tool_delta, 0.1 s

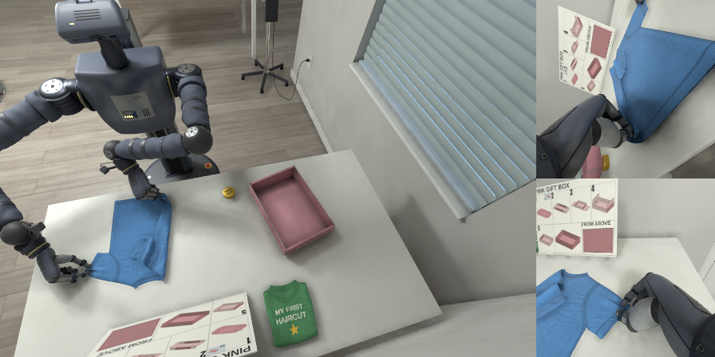R -566 885 173, 66 74 10, 19 -3 -98, 0, tips 18 36 123, 16 57 125, 7 44 73, -9 41 65, -21 39 59. L -386 864 446, 53 84 9, -19 1 98, 0, tips 11 -40 125, 17 -49 125, 7 -45 63, -10 -43 56, -22 -42 51. Base. Camera 1677, 4 85 53, 100 -5 0

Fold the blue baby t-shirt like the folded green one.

R497499503500500500502t497498501i499500500r500500499l500500500 L510499502500487501500t507476490i504522490m500500500r500500500l500500500 B500500500
